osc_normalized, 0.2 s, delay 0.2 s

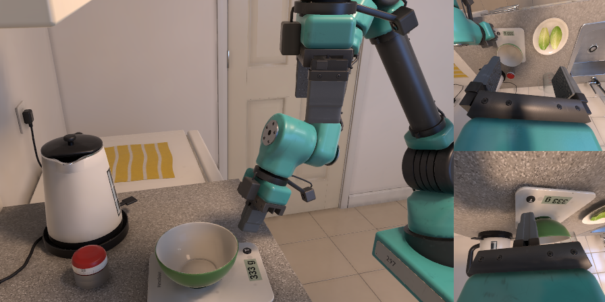R 544 -149 987, 41 7 -91, -18 98 0, 0. L 529 32 1294, 0 0 -100, 35 94 0, 94. Camera 777 446 1432, -27 -87 -41, -95 30 0

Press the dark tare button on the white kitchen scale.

[0.045, 0.027, -0.098, 0.000, 0.000, 0.000, 1.00, 0.000, 0.000, 0.000, 0.000, 0.000, 0.000, -1.00]
